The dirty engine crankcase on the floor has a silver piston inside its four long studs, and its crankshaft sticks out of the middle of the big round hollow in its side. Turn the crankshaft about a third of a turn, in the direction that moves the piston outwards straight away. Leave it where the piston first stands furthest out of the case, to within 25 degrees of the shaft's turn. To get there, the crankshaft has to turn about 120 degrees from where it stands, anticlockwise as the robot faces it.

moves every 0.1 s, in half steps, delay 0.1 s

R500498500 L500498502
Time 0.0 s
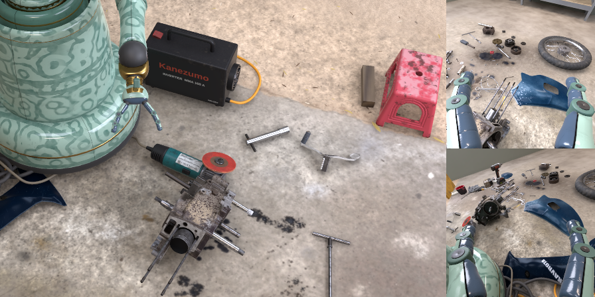C552 R336824532578524442438516423083t500451596i500549597e314788614 L465803498509532406401497489083t500550596i500451597e453786600

R500506502e508510498 L500506502
R501522504e518530498 L500522502e500518498
R500536502e522546499 L500538500e500532498
R500544500e520552496 L500544500e500538498
R500542500500500500500e516550496 L500540502500500500500e500536498
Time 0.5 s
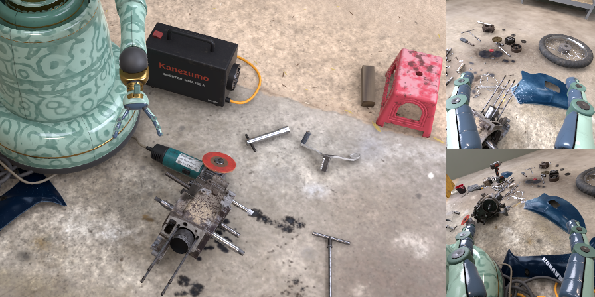C552 R336832532578524442438516423083t500450596i500549597e318797613 L465811498509533406401497489083t500550596i500451597e453791600

R500530500e512546499 L500530502e500534500
Re512528499
R500500500
hold
L500500500
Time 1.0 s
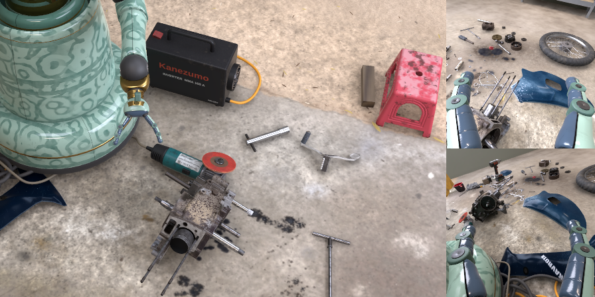C552 R336835532578524442438516423083t500450596i500549597e321803613 L465814498509533406401497489083t500550596i500451597e453795600

hold
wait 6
L496512511506502488500t500498500i500504500
L492526520511506475500t500488500i500512500
L489534525515508466500t500488500i500512500
L490538527518508463500t500489500i500511500
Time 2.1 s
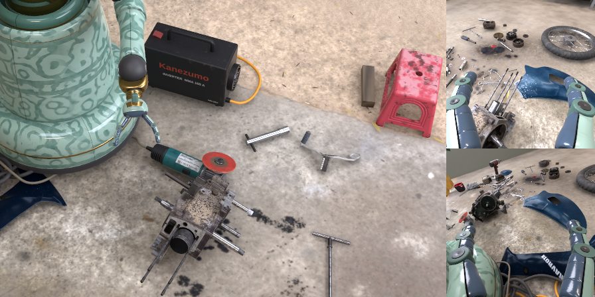C552 R336836532578524442438516423083t500450596i500549597e321803613 L464818500511536407401506491079t500546597i500456597e452795602

L488542529520510461500t500493500i500511500
L488544529523514458500t500494500i500511500
L487546532527516455500t500495500i500511500
L489550531528518453500t500495500i500511500
L488552529528520453500t500494500i500507500
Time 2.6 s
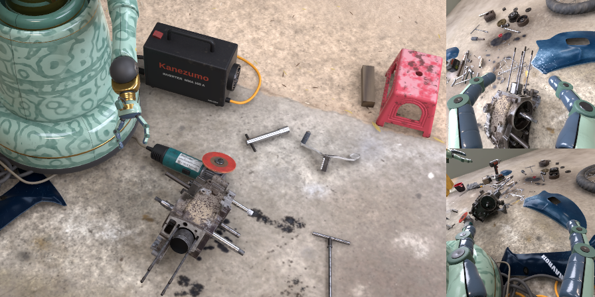C552 R336836532578524442438516423083t500450596i500549597e321803613 L461831508518551416412547510046t500531597i500474597e447795606

L488552527530522452500t500493500i500505500
L489552525534526451500t500492500i500504500
L491552523536528451500t500497499i500503499
L492552520537530453500t500491498i500517495e523502483
L492552520539532456500t500496500i500501500e530502477
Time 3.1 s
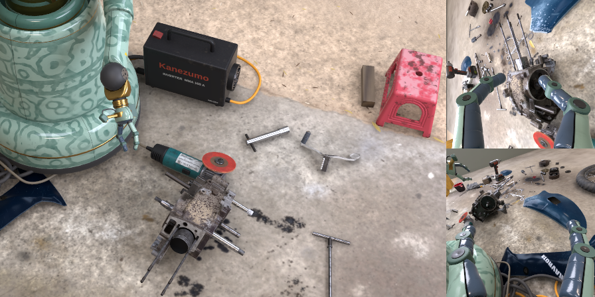C552 R336836532578524442438516423083t500450596i500549597e321803613 L458846515526566429447571546029t500522596i500482597e448795604

L496552517542536458500t500489497i500514495
L497550513540538460500t500500501i500493502
L496550509541538462500
L497548507541538464500
L501544504542538468500
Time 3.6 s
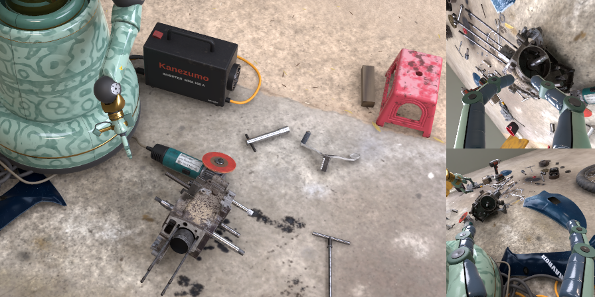C552 R336836532578524442438516423083t500450596i500549597e321803613 L456860519532579447495557582021t500517596i500485597e456796594

L500542502541538472500
L502540500539538475500
L502538498538538477500
L503536495537536481500
L505532495535534484500
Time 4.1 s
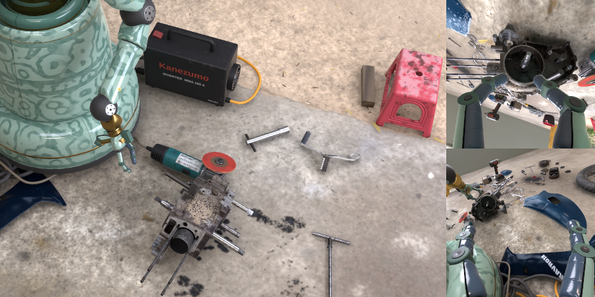C552 R336836532578524442438516423083t500450596i500549597e321803613 L457872519537587466537520591024t500518597i500483597e461798580

L505528493534532486500
L505526493530530489500
L505522493527526492500
L505518493523522493500
L501510496513514495500
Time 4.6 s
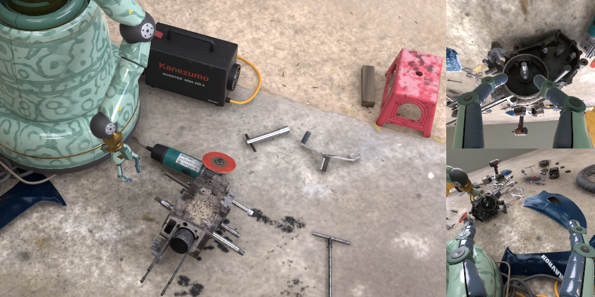C552 R336836532578524442438516423083t500450596i500549597e321803613 L458879518539590480560492579024t500518597i500483597e461799570

hold
hold
L500498500
hold
L510508498500498500500t500495499i500506499
L527522492501498496500t500487495i500518493
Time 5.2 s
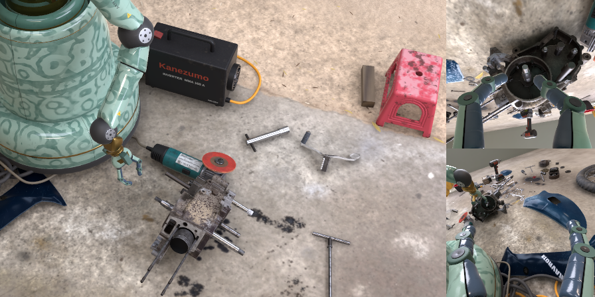C552 R336836532578524442438516423083t500450596i500549597e321803613 L459881517540590483564486575023t500517597i500483597e460799567

L540534485503496493500t500494498i500509497
L545538482503496493500t500503501i500497501
L541538483501496494500
L532536487501498496500
L522530489
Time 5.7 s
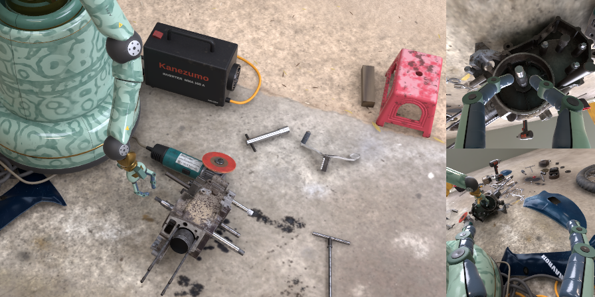C552 R336836532578524442438516423083t500450596i500549597e321803613 L470891513545588486561481577017t500515596i500487596e452802556

L514522491500500498500
L509514494
L505508497i500499500
L502504500
L500500500
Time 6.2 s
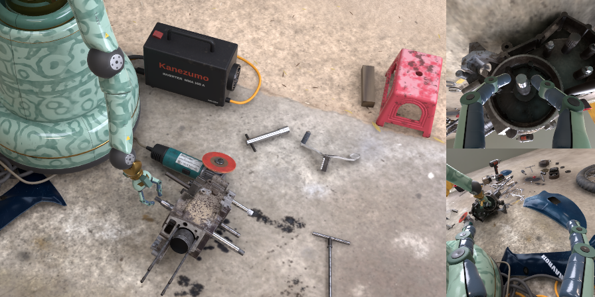C552 R336836532578524442438516423083t500450596i500549597e321803613 L472895511546588486561480577019t500515596i500485597e444803548

hold
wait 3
Lt500495500i500505500
L502496502
Lt500495500
Lt500495500i500505500
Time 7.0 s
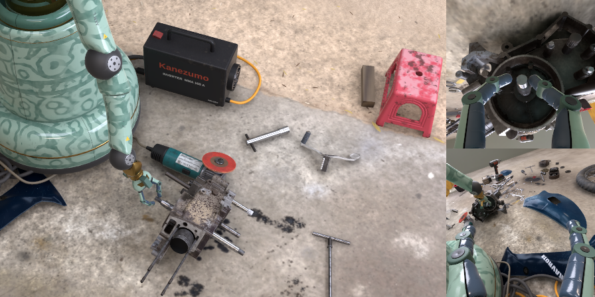C552 R336836532578524442438516423083t500450596i500549597e321803613 L472895511546588486561480577012t500511596i500489597e443803547

Lt500495500i500505500
Lt500501500i500505500
Lt500493497i500508496
Lt500481489i500524484
Lt500472479i500534468
L500498500498498500500t500471476i500535463
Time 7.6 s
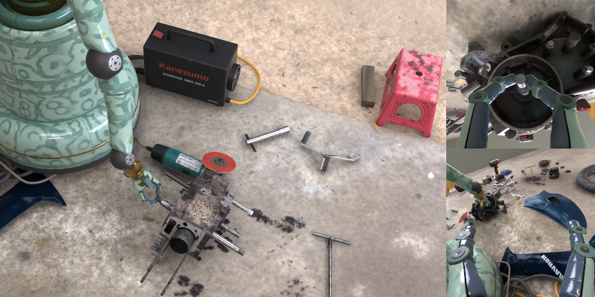C552 R336836532578524442438516423083t500450596i500549597e321803613 L472895511546588486561480577005t500508596i500493596e443803547

L500496500494492508500t500472477i500535464
L500496500487486513500t500473478
L500496500481482517500
L500496502480480519500
L500496502478478521500
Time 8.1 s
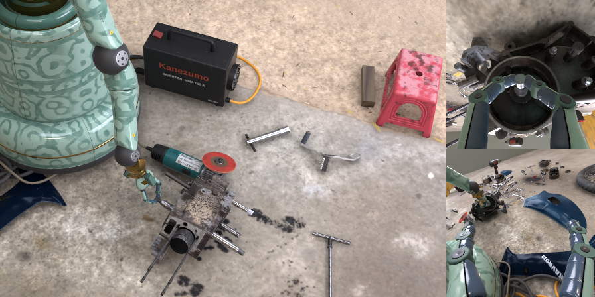C552 R336836532578524442438516423083t500450596i500549597e321803613 L473895511538591480552497586004t500507595i500492596e448803552

L500496502476476520500
L500496502471476519500
L500496502471476519500
L500496502471476519500
L500498502471474517500
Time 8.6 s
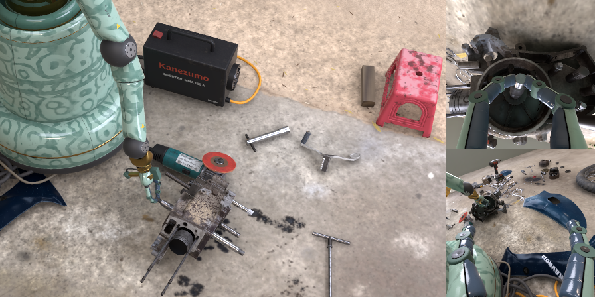C552 R336836532578524442438516423083t500450596i500549597e321803613 L473895511527589465530527592004t500507595i500493596e450803558

L498498502469474515500
L498496502470474513500
L500496502472472512500
L500498502474472512500
L500498502476472510500
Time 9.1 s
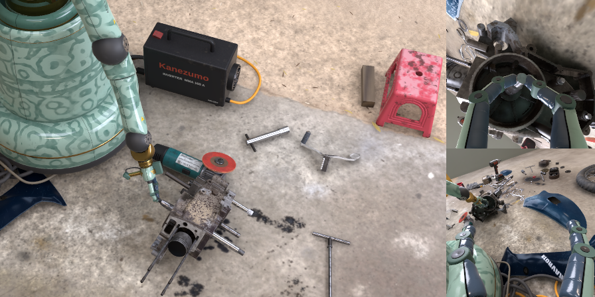C552 R336836532578524442438516423083t500450596i500549597e321803613 L473895511528581448503553585004t500508596i500493596e443806561

L500498502479472509500
L498498502481474508500
L498498502485476507500t500477485i500531475
L498498502491484504500t500491496i500513494
Lt500501500i500499500
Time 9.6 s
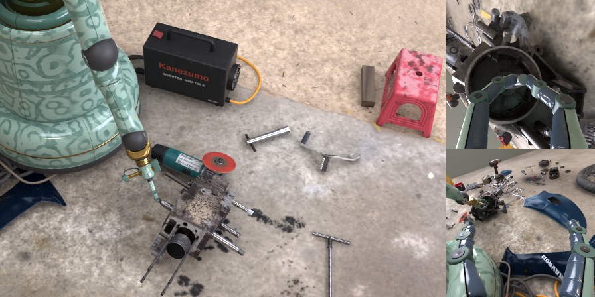C552 R336836532578524442438516423083t500450596i500549597e321803613 L473895511534574442483565574006t500509596i500493596e439806557

Lt500502499i500497500
L500500502t500504499i500495500
hold
R500498500 Lt500502500i500497500
hold
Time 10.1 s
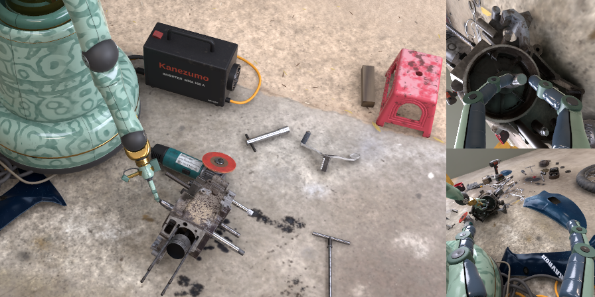C552 R336836532578524442438516423083t500450596i500549597e321803613 L473895512535574443482565574016t500514596i500487596e440806556

Lt500501500i500498500
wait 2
Lt500501501
L500498500502502500500
L502496500511516495500
L502496500521530491500
L502496498528538488500
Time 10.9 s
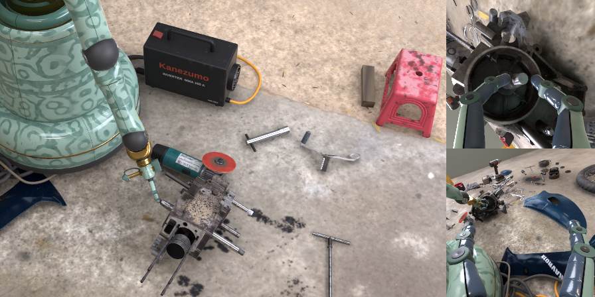C552 R336836532578524442438516423083t500450596i500549597e321803613 L473895511531578445493559580019t500515597i500486596e440807559

L499496496534540486500
L498498498539540483500
L497500503544540478500e539482481
L497500503546540475500
L496498499545540473500
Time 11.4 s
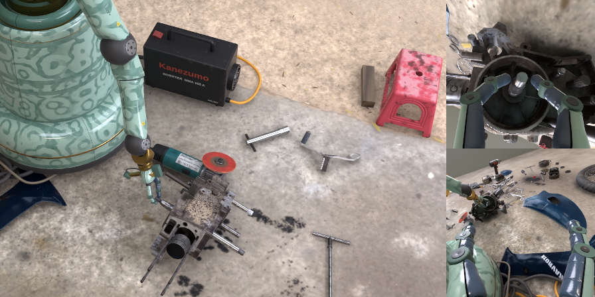C552 R336836532578524442438516423083t500450596i500549597e321803613 L472895511529590466533524591019t500515597i500486596e451803558

L500498498542538470500
L498498498538536469500
L496498499532532470500
L498498498527528473500
L498498498517518484500
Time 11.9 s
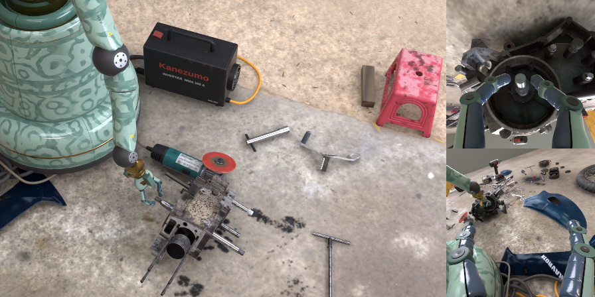C552 R336836532578524442438516423083t500450596i500549597e321803613 L472895511545588485561481577019t500515597i500486596e444802547

L498498500
hold
L500498502500500500500
hold
hold
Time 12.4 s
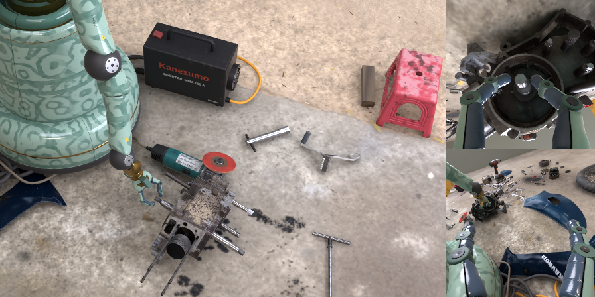C552 R336836532578524442438516423083t500450596i500549597e321803613 L472895511547587486563478574019t500515597i500486596e442802545

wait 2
L498496500502508498500t500494500i500504501
L498496500503514495500
Lt500494499i500505500
Lt500497500i500506500
Lt500499500i500506500
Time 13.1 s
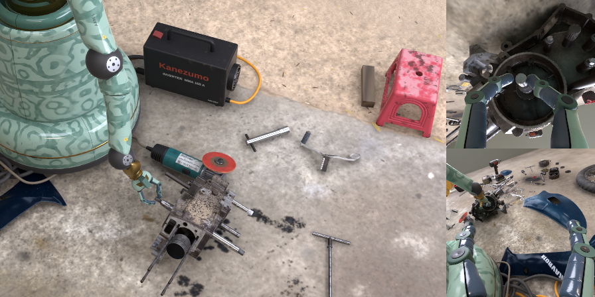C552 R336836532578524442438516423083t500450596i500549597e321803613 L472895511548586485567475570010t500511597i500490597e443802547

Li500506500
Lt500491496i500510495
Lt500479488i500525482
Lt500471478i500534466
Lt500471476i500536462
L500496500495494505500t500471477
L500496500489486513500i500536462
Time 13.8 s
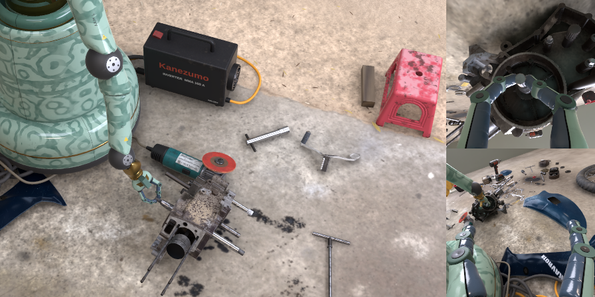C552 R336836532578524442438516423083t500450596i500549597e321803613 L472895511547587484566477572004t500508596i500493597e444802547

L500496500484480518500t500472478
L500496500482478518500
L500496502480478519500
L500496502478478521500
L500496502476478520500
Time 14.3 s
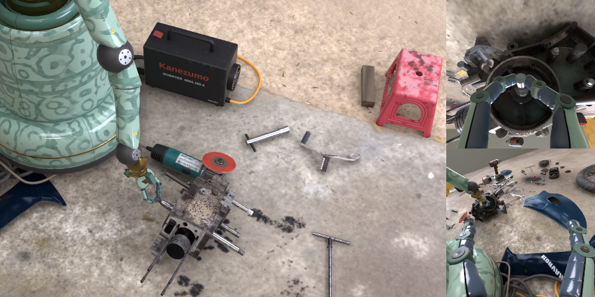C552 R336836532578524442438516423083t500450596i500549597e321803613 L472895511535591477552501585004t500508596i500493597e450802553

L500498502474476520500
L500498502474476520500
L500496502473476518500
L500498502473474516500
L500498502471474517500
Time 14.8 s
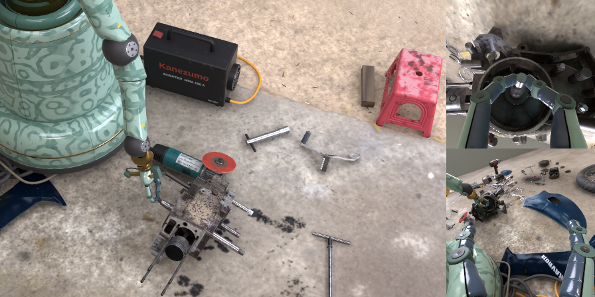C552 R336836532578524442438516423083t500450596i500549597e321803613 L473895511527589463532528591004t500508596i500493597e452803558

L498498502471474515500
L500498500472472512500
L500498502476472512500
L500498502476474512500
L500498502478474511500
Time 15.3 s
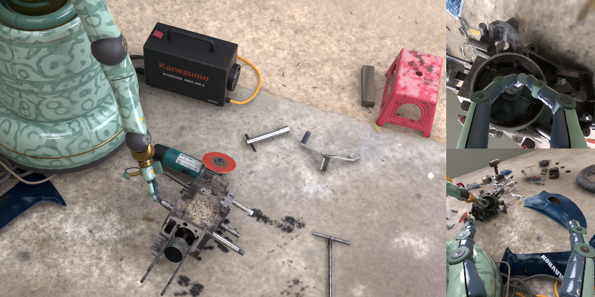C552 R336836532578524442438516423083t500450596i500549597e321803613 L473895511528581448505552585004t500508596i500494596e444806561

L498498502481472508500
L499498504483474508500
L499500504485476507500t500476484i500531474
Lt500491496i500513494
L500498502498494502500t500501500i500499500
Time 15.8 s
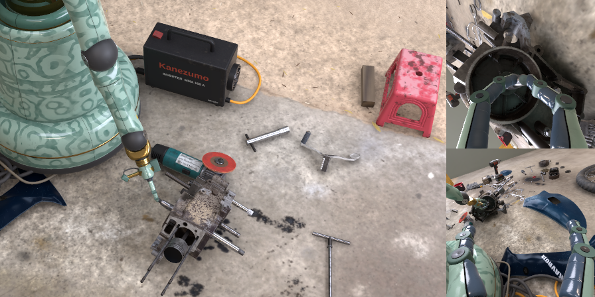C552 R336836532578524442438516423083t500450596i500549597e321803613 L472895511534574442484565574005t500509597i500493597e439806556

Lt500503500i500497500
Lt500505500i500495500
Lt500506500i500493500
Lt500503500
Li500497500
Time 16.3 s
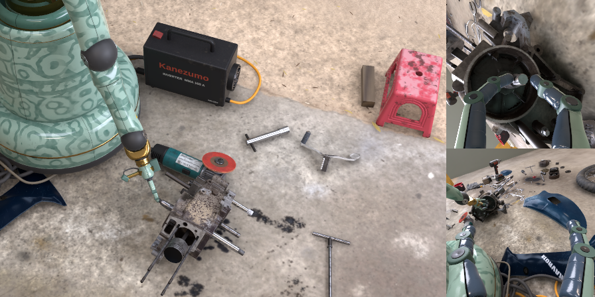C552 R336836532578524442438516423083t500450596i500549597e321803613 L472895512534574443483565574019t500516597i500486597e439807557

hold
hold
L500498502
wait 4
L500498500
L500496500
hold
hold
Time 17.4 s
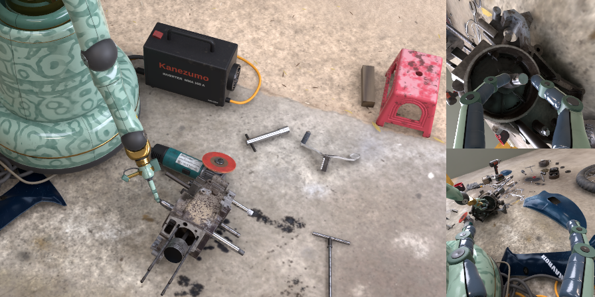C552 R336836532578524442438516423083t500450596i500549597e321803613 L473895512534574443482565574020t500516597i500485597e438807558

hold
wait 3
Le494500491
hold
hold
L498496502t500511500i500488500e487502499
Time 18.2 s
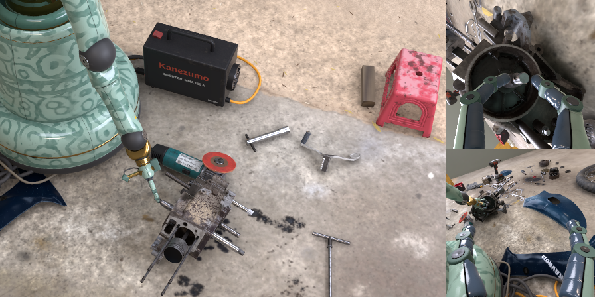C552 R336836532578524442438516423083t500450596i500549597e321803613 L473895512534574443483565574020t500516597i500485597e438807557

L499494506t500512500e482506510
L503490512502500500500
L499480506
L501472496497498497500
L488478501496498499500e539494557
